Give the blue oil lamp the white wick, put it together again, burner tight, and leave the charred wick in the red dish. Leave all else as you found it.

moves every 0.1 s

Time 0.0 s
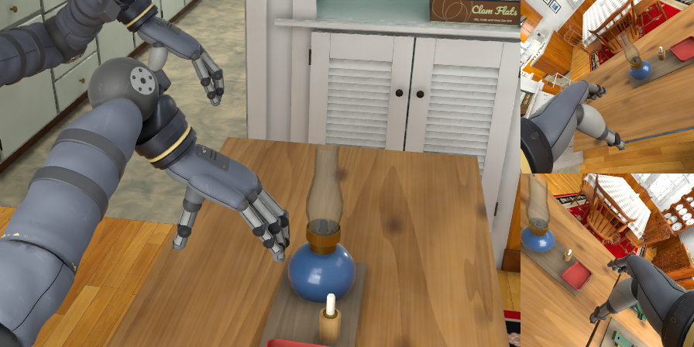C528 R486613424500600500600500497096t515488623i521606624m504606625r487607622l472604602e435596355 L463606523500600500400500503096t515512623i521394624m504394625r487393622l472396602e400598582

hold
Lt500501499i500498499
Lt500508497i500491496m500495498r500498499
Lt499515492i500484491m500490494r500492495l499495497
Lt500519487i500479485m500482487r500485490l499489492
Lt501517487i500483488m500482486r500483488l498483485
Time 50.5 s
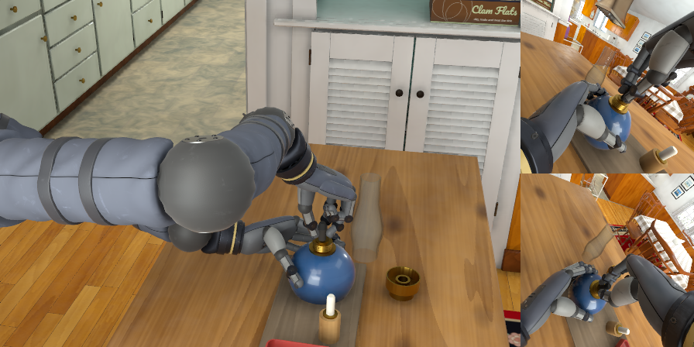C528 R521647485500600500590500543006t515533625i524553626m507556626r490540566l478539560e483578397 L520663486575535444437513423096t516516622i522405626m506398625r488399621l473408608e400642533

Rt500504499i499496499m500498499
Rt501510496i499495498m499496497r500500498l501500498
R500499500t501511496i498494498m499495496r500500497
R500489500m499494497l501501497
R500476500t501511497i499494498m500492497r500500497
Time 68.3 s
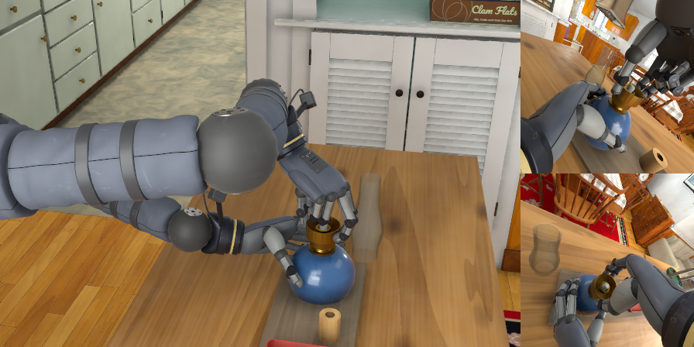C528 R521646485501600500582499442047t515514624i524576625m506576625r490543556l478542551e489582423 L520663486575534444437513423096t516516622i522405626m505398625r489400621l473407608e400642533

R499503501500555501500e497486546
R500503501500555501500e495488543
R500503501500556501500e495499536
R501503501501556501500
R501503501501555500500t503532492i497485497
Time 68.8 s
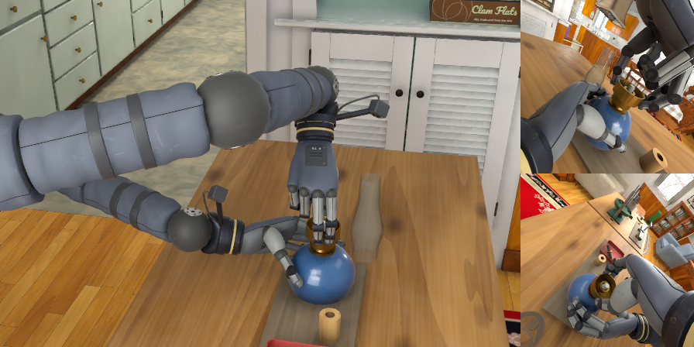C528 R521646485501600499493499400047t516515624i524577625m506577625r490543556l478542551e487579444 L520663486575534444437513423096t516516622i522405626m505398625r489400621l473407608e400642533

R501502500501555500500
R501502500501555500500e500512507
R501503501501555500500
R501502501501555500500
R501502500501555500500
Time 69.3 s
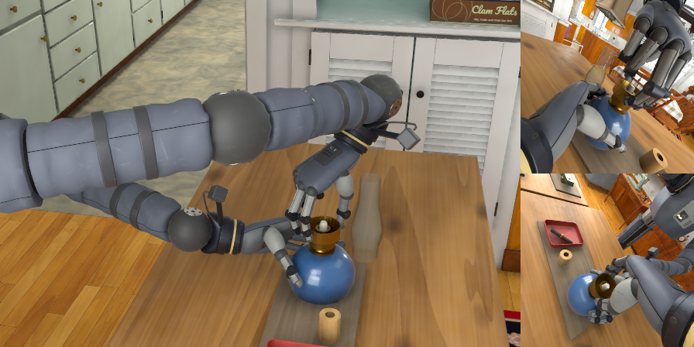C528 R520646485500600499408499462047t516514624i524577625m506577625r490543556l478542551e488586446 L520663486575534444437513423096t516516622i522405626m505398625r489400621l473407608e400642533

R501502500501555499500
R501502499501555499500
R501502499501555499500
R501502499501556499500t501533492
R501502499501556499500 Lt497464506l501502501
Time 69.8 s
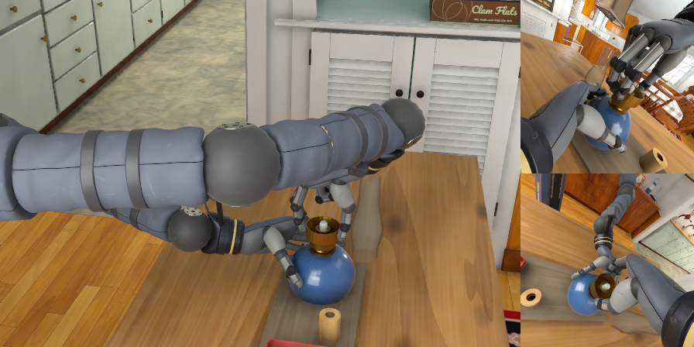C528 R521646485500600499419501558047t516514624i524577625m506577625r490543556l478542551e489586419 L520663486575534444437513423096t516516622i522405626m505398625r489400621l473407608e400642533

R501502499500555500500
R501502499500555500500
R501502499500551499500t502532492
R500501499500544499500e487486471
R500501499500539500500
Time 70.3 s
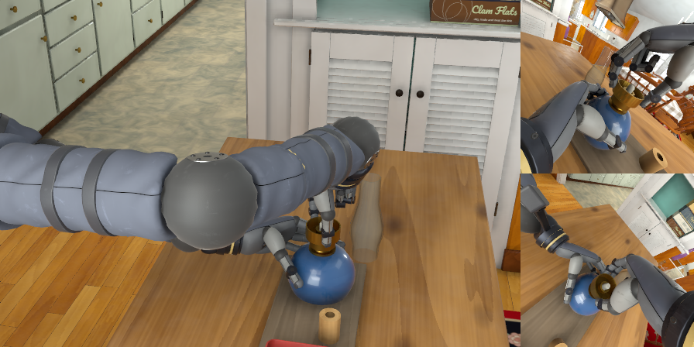C528 R521646485500600500499500600047t515514624i524577625m506577625r490543556l478542551e483582396 L520663486575534444437513423096t516516622i522405626m505398625r489400621l473407608e400642533

R500501500500525500500
R500501500500510500500
hold
hold
R500501500499499500500t502525495i498489498m500487497
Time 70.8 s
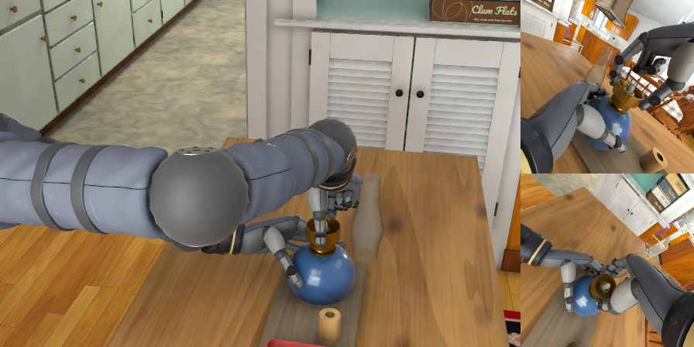C528 R521646485500600501522499598047t514514624i524577625m506577625r490543556l478542551e481580393 L520663486575534444437513423096t516516622i522405626m505398625r489400621l473407608e400642533

R500501500499498500500t501510499i499496499m500495499
R500501500499497500500t500499500i500501500m500501500
R500501500499494500500t500498500i500502500m500502500
R500501499499489500500t500497500i500503500m500503500
R500501500500482500500t500497500i500504500m500504500
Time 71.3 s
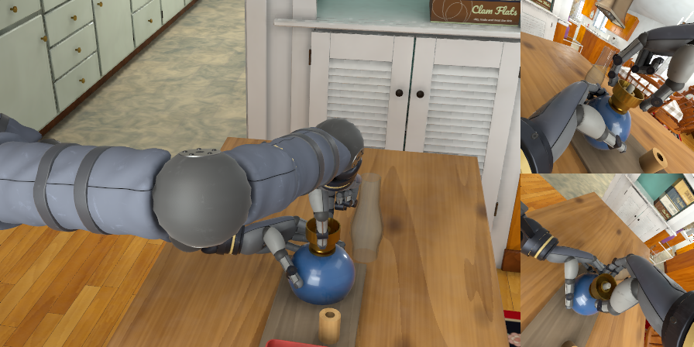C528 R521647485500600500508500600054t515511624i524580625m506580625r490543556l478542551e482581394 L520663486575534444437513423096t516516622i522405626m505398625r489400621l473407608e400642533

R501500500500469500500t500494500i500508500m500508500r500499502l500499501e509514516
R501500500500457500500t500496500i500505500m500505500r500498506l501498505
R501501500500450501500t500498500r500498504l500499504
R500500501500447500500t500501500r500499506l500499503
R500500501500445500500r500499505l500500502
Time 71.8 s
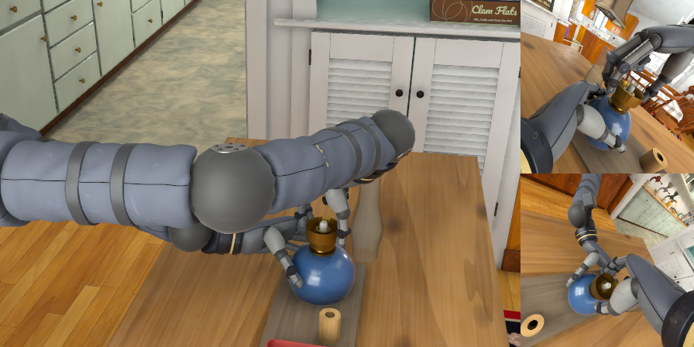C528 R521647485500600500431500572063t515507624i524586625m506586625r490541562l478540555e488587410 L520663486575534444437513423096t516516622i522405626m505398625r489400621l473407608e400642533

R500500501499445500500r500499505e508502562
R500500500499445500500r500500502l501500502
R501500500499445499500r500500501
R501501500499445499500l500500502
R501500500499445499500
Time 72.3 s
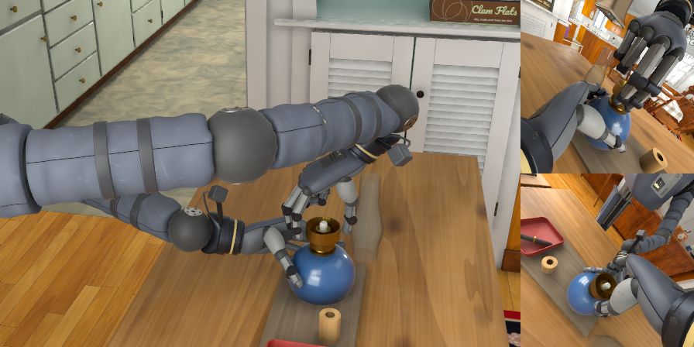C528 R521647485500600501402500479063t515508624i524586625m506586625r490540566l478540558e489589440 L520663486575534444437513423096t516516622i522405626m505398625r489400621l473407608e400642533

R501499499499445499500e494489528
R501499499499445499500l501500501
R501499499499446499500
R501500500499446499500e498481496
R501500500499445499500
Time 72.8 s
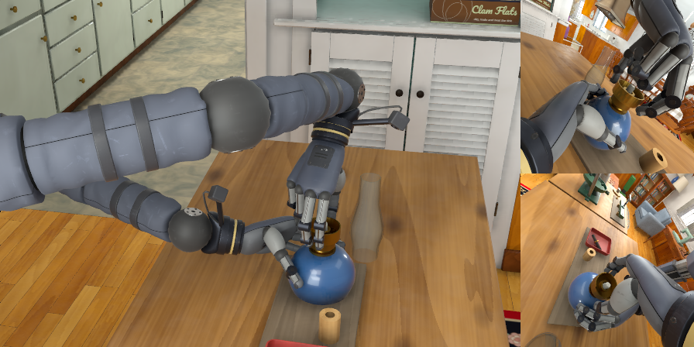C528 R521647485500600500467500406063t515508624i524586625m506586625r490540566l479540559e487581446 L520663486575534444437513423096t516516622i522405626m505399625r489400621l473407608e400642533

R500500500499445500500
R500500499500446500500
R501500499500446500500
R500500500500446500500
R500500500500446500500
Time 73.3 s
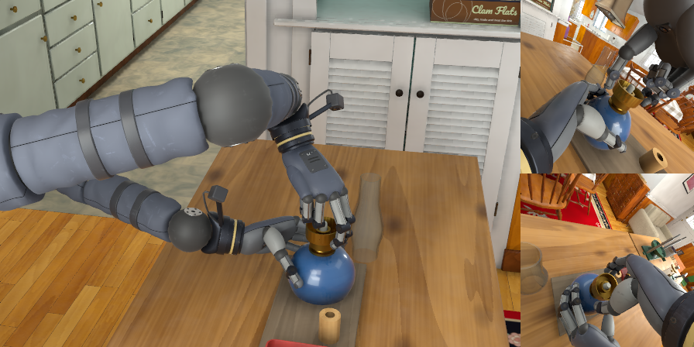C528 R521647485500600500555500417063t515508624i524586625m506586625r490540566l479540559e488573433 L520663486575534444437513423096t516516622i522405626m505398625r489400621l473407608e400642533

R500500500500446500500
R499500500500446501500e497503452
R499500500500446501500e496514449
R500500500500446500500
R501500499500447500500
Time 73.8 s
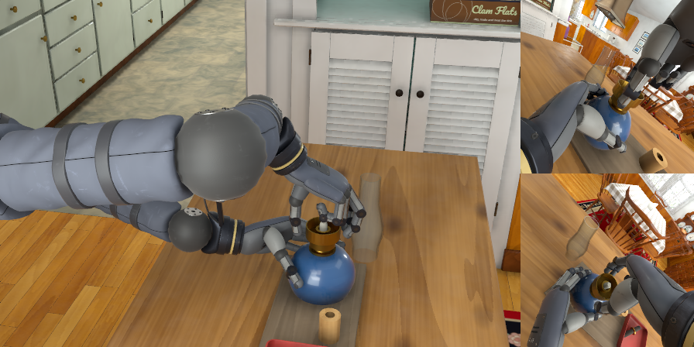C528 R520647485500600499599500513063t515508624i524586625m506586625r490540566l479540559e485575407 L520663486575534444437513423096t516516622i522405626m505398625r489400621l473407608e400642533

R501500499500448500500
R501500500501453500500
R501501499501460500500e491504478
R501500499501464501500
R502499500501475500500
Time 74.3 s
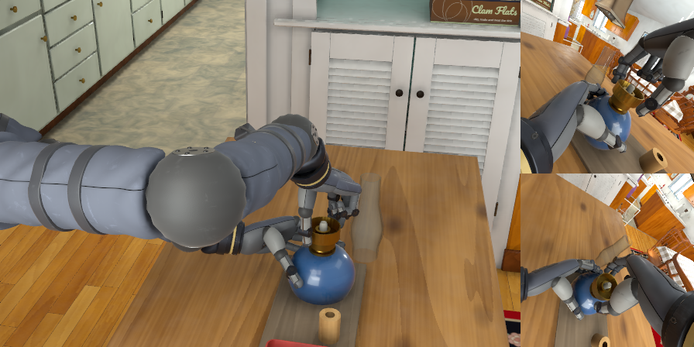C528 R520647485500600499565501576063t515508624i524586625m506586625r490540566l479540559e481579392 L520663486575534444437513423096t516516622i522405626m505398625r489400621l473407608e400642533

hold
R501501500500498500500
hold
hold
Rt500501500i500498500m500498500
Rt500510500i500489500m500490500
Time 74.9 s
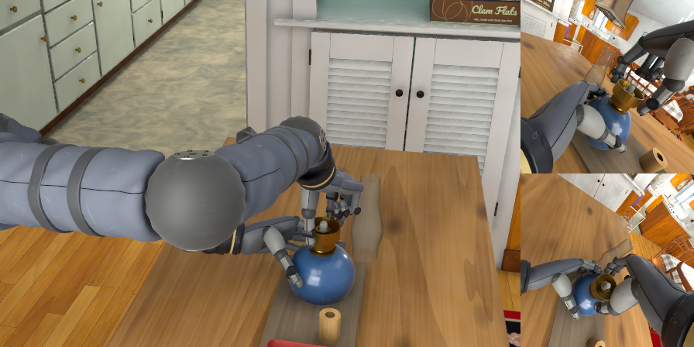C528 R521647485500600500557500582061t515508625i524584625m506585625r490540566l479540559e480580391 L520663486575534444437513423096t516516622i522405626m505398625r489400621l473407608e400642533

Rt500512500i500487500m500488500
Rt500511500i500495500m500490500
R500500500500501500500t501504499i500498500m500498499
R500500500500502500500t502519497i499491499m500492498r500500498l500500498
R500501500500507500500t503533492i498484497m500485495r500500497
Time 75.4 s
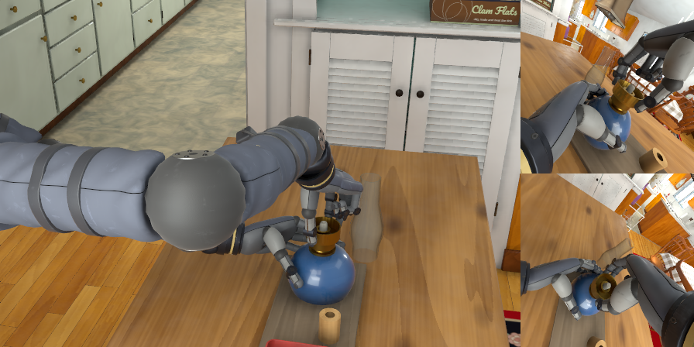C528 R521647485500600500558500581049t515514624i524578625m506578625r490540566l479540559e480580391 L520663486575534444437513423096t516516622i522405626m505398625r489400621l473407608e400642533

R500502500500514500500t503537490i498481496m500482494l500500497e501503501 Lt498464506i497525500m502514500r500508502l501502501
R500503500499526501500t504538489i498479496m500480494r500500497e504510505
R500502500499538501500r500500497l501500498e508514513
R500502500500546500500r500500497l501501498 Lr500506501
R500502500500551499500r500500497l500501498
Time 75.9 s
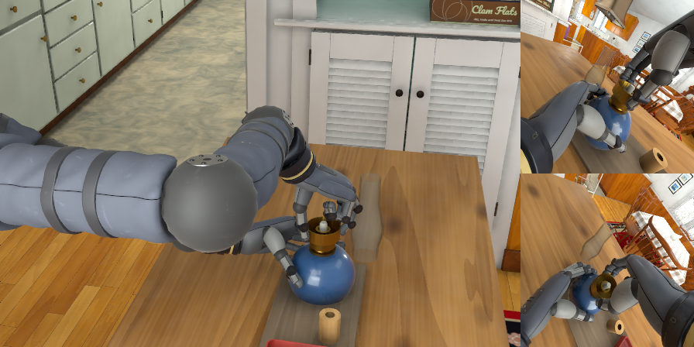C528 R521647485500600501595500530047t514515624i525577626m506577625r490540560l479540555e483584396 L520663486575535444437513423096t516516622i522405626m505399625r488400622l473408608e400642533

R500502500499554500500t504535490i497481496m499482495l500500498
R500502501499556501500t504533491i497482496m499483495r500501497l500500498
R500502501499556500500t504531493i497483497m500484496l500501498e510493554
R500502500499555500500t504530493i498484497m500485496
R500502500499555501500t504529493r499501499l500501499e503497549
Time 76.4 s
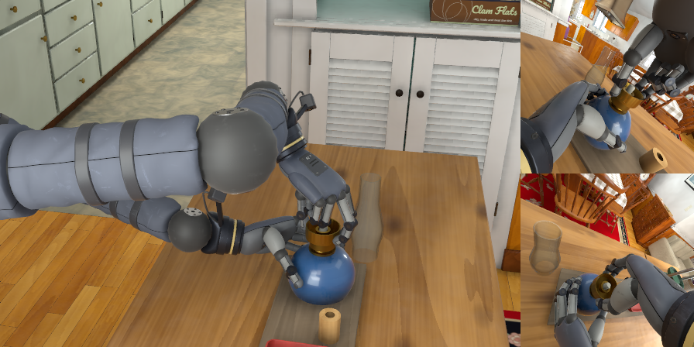C528 R521647485501600501582500442047t514515624i524577626m506577625r490541557l479541552e489581421 L520663486575534444437513423096t516516622i522405626m505398625r488400622l473408608e400642533

R500502500499556501500t504528494i498485497e500495549
R500502501499556501500m500486496r500501499e497493546
R500502501500556501500e495493541
R500501501500555500500t503529493i498484497m500485496r500501499
R500501501500555500500t503531493i498483497m500484496e497511525
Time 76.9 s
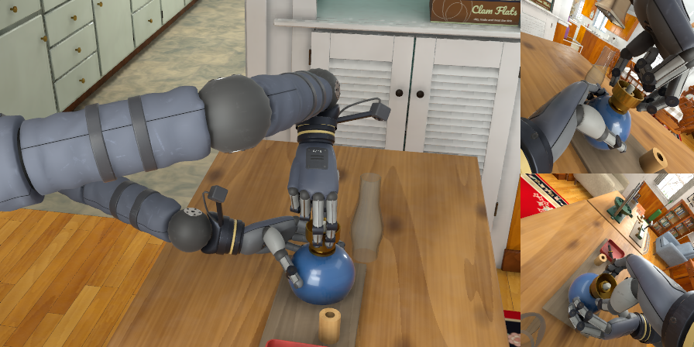C528 R521647485501600499482499402047t515515624i524577626m506577625r490542556l478542551e488580443 L520663486575534444437513423096t516516622i522405626m505398625r488400622l473408608e400642533

R500501501501556501500t503532492i498482496
R500501501501555500500t503533491m500483495
R500501501500555500500r500501500
R500501501500555500500
R501501500501555500500
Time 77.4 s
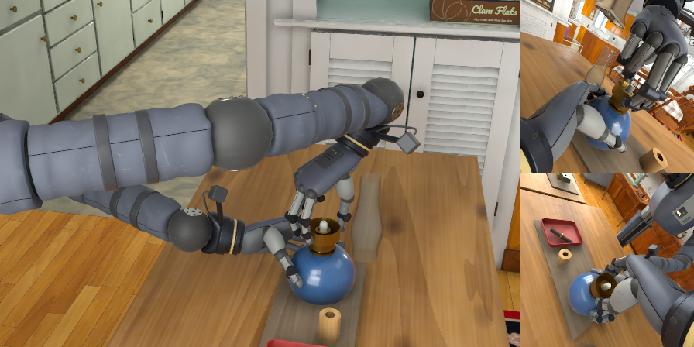C528 R521647485500600499406500465047t516515624i525577625m506577625r490543556l478542551e488587446 L520663486575534444437513423096t516516622i522405626m505399625r488400622l473408608e400642533

R501501500501555500500e505499465
R501501500500555500500
R500501500500555500500
R500500500500555499500t502532492
R501500500500555499500
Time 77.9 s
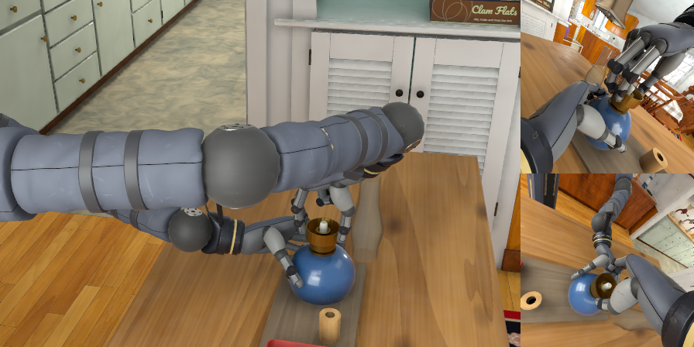C528 R521647485500600499422501562047t516515624i524577625m506577625r490543556l478542551e489586421 L520663486575535444437513423096t517516622i522405626m505398625r488400622l473408608e400642533

R501500500501555500500
R501500500501555499500t502531493m500485496
R500500500500552499500
R500500500500545500500i497483497
R500500500500540500500t502531493
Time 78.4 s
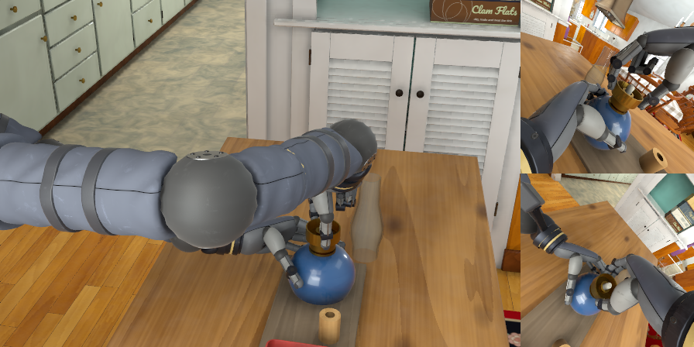C528 R521647485499600499503501600047t515514624i524577625m506577625r490543556l478542551e483582397 L520663486575534444437513423096t517516622i522405626m505399625r488400622l473408608e400642533

R500500500501528499500i498484497
R500500500501513499500
R501500500500503500500 Lt497463506m501514500r501506501l502501500
hold
Rt503530493m500486496
Rt501515498i499493499m500493499
R500500500500499500500t500499500i500501500m500500501
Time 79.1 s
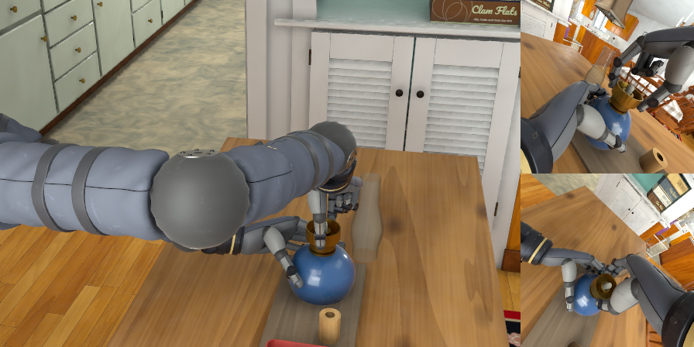C528 R521647485500600500521500598047t514514624i524577625m506577625r490543556l478542551e481580393 L520663486575534444437513423096t516516622i522405626m505398625r488400622l474407608e400642533

R500500500500498500500t500498500i500502500m500502500
R500500500500496500500t500498500i500503500m500503500
R500500500500491500500t500497500i500503500m500504499
R500500500499485500500t500493500i500507500m500508500r500498502l500499501
R501501500499474500500t500495500m500505500r500497504l501497503e507513512
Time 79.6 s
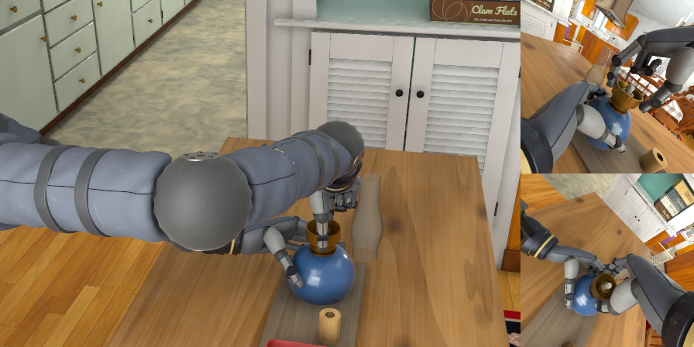C528 R521647485500600500511500599056t515510625i524581626m506581625r490543556l478542551e482582394 L520663486575534444437513423096t516516622i522405626m505398625r488400622l474407608e400642533

R500501500500461501500t500498500r500497504l500498505 Ll500502501
R500501500500452501500i499501500m501500500r500499506l500499503
R501500501500448500500t500501500l500500502
R500500501500446500500l501500502
R500500501500445500500r500500502
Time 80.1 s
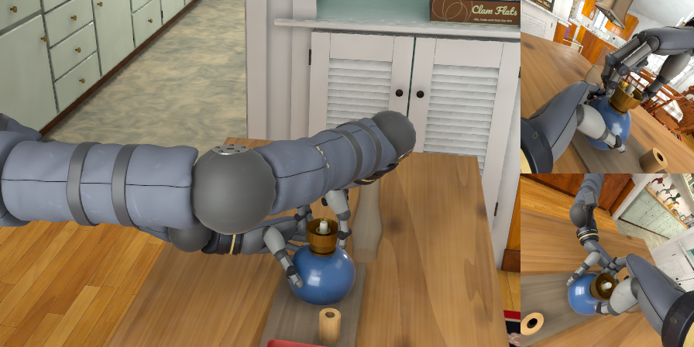C528 R521647485500600500429500571064t515507625i524586626m507586626r490540564l478539556e489588414 L520663486575534444437513423096t516516622i522405626m505398625r488400622l473408608e400642533

R500500500500445500500r500500502l500500502e505500561
R500500500499445500500l500500502
R501499500499445499500
R501500500499445499500
R501500499499446499500
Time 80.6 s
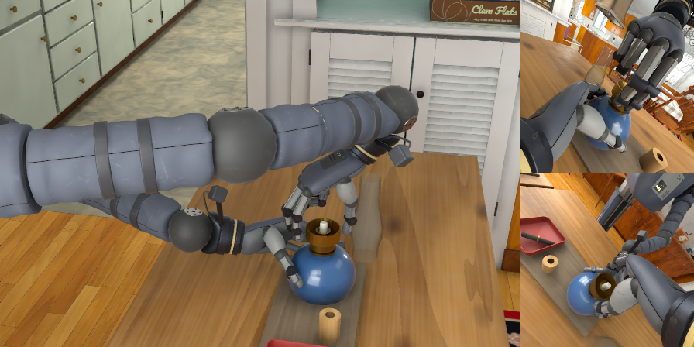C528 R521647485499600501403500477063t515507625i523586626m507586626r490540566l479539559e489589442 L520663486575534444437513423096t516516622i522405626m505399625r488400622l473408608e400642533

R501500499499446499500e495487522
R501500499499445499500
R501499500499445499500
R501500500499445499500
R501500499500446499500
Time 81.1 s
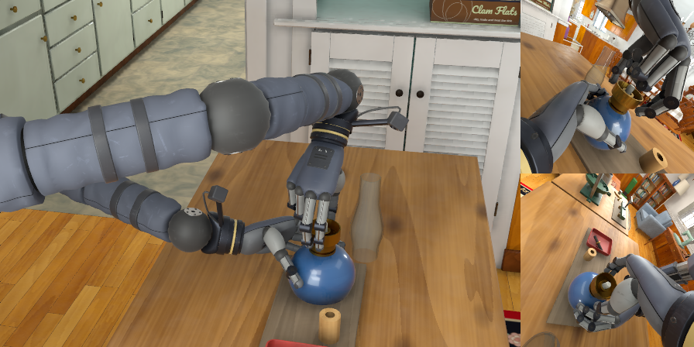C528 R521647485500600500469500405063t515507625i523586626m507586626r490540566l479539559e487581446 L520663486575534444437513423096t516516622i522405626m505398625r488400622l473408608e400642533

R501500500500446500500
R501500500500446500500e500481475
R500500500500446500500
R499500500500446500500
R500500500500446500500
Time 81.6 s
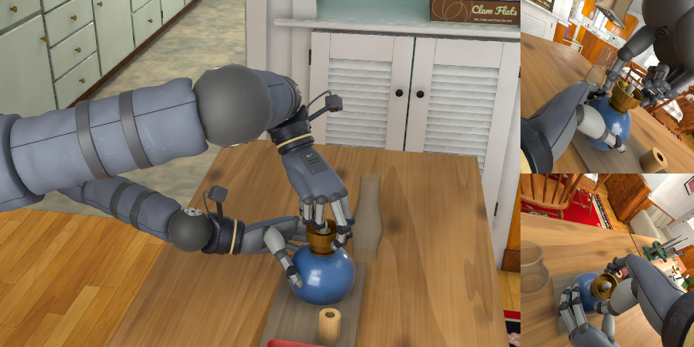C528 R521647485500600500565500424063t515507625i523586626m507586626r490540566l479539559e487572431 L520663486575534444437513423096t516516622i522405626m505398625r488400622l473408608e400642533

R500500500500446500500
R499500500500446501500e497510448
R499500500500446500500
R501500499500447500500 Lt496463506i498525500r501505501l502503501
R501500499500447500500
